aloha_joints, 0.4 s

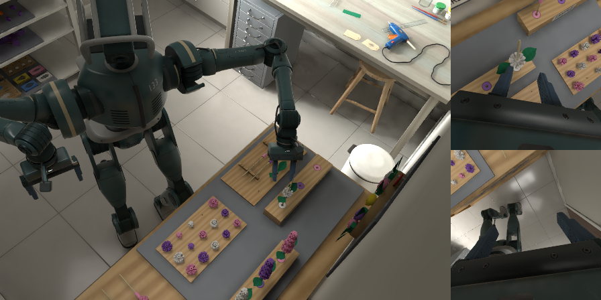R joints -2 122 30 117 -49 97 -141, 313 -314 385, 0 0 -100, 0 -100 0, 110. L joints 104 76 -106 106 -89 55 2, 510 346 197, 47 -24 -85, -47 -88 0, 46. Torso joints 376. Base. Camera 980 -279 1369, -46 35 -82, 51 85 8
[1.814, 1.331, -1.844, 1.850, -1.547, 0.961, 0.032, 0.42, -0.026, 2.129, 0.527, 2.035, -0.851, 1.695, -2.468, 1.00, 0.376, 0.000, 0.000, 0.000]

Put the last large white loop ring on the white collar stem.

[1.777, 1.264, -1.834, 2.078, -1.756, 0.958, 0.391, 0.42, -0.027, 2.129, 0.527, 2.035, -0.851, 1.694, -2.469, 1.00, 0.376, 0.000, 0.000, 0.000]
